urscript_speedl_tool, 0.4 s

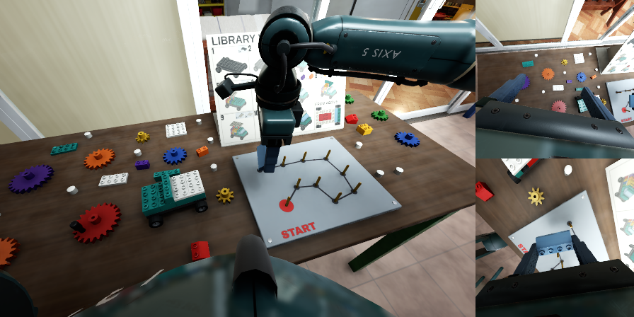R 62 278 283, 1 100 0, 1 0 100, 63. L -380 59 283, 3 83 56, 100 1 -6, 110. Base. Head 4 46. Camera 398, 0 72 70, 100 0 0

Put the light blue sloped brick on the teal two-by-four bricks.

speedl(in_tool([0.038, -0.004, 0.000, 0.00, 0.01, -0.07]), a=5) # right
rq_move(135) # right
speedl(in_tool([0.000, 0.000, 0.000, 0.00, 0.00, 0.00]), a=5) # left
rq_move(0) # left
set_base([0.000, 0.000, 0.000])
set_head([0.00, 0.00])
